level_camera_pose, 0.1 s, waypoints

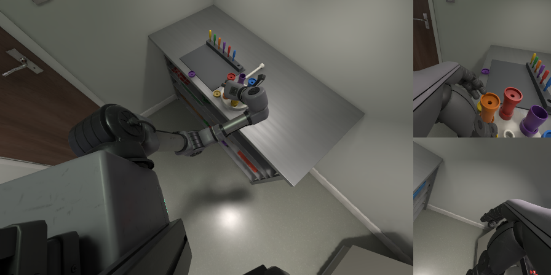R 444 388 -297, 0 100 0, 93 0 36, 96, tips 15 -12 123, 26 105 124, 5 106 125, -16 106 122, -40 102 103. L 142 577 501, 24 76 61, 92 3 -40, 52, tips 15 -13 124, 23 -80 125, 5 -80 125, -11 -40 65, -27 -37 59. Base. Head 69 69. Camera 1613, 0 93 36, 100 0 0
R611597176500600500593500536096t500500500i500500500m500500500r500500500l500500500 L535644375524576561592503460052t500500500i500500500m500500500r500500500l500500500 B500500500 E500500

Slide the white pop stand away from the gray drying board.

L532642382527585546583504444052 E497500
